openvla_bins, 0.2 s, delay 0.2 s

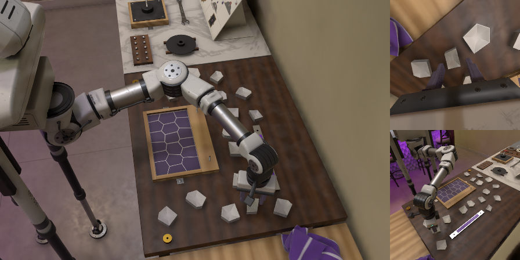R 180 217 1226, -1 62 79, -99 -14 9, 50. Base. Camera 1154, 0 -62 -78

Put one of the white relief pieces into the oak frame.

128 128 128 128 128 128 115 128 128 128
